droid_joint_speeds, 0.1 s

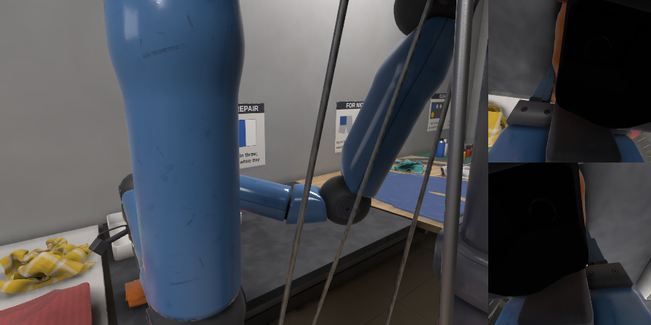R joints -45 14 88 0 -102 -44, 393 98 15, 0 0 -100, 100 -1 0, 50. L joints -1 -6 112 0 -106 -90, 394 213 16, 0 0 -100, -100 1 0, 55. Torso joints 687. Base. Camera -148 290 388, 84 -51 -20, -52 -85 -4

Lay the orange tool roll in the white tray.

[0.00, 0.00, 0.00, 0.00, 0.00, 0.00, 0.50, 0.00, 0.00, 0.00, 0.00, 0.00, 0.00, 0.42, 0.000, 0.000, 0.000, 0.00]
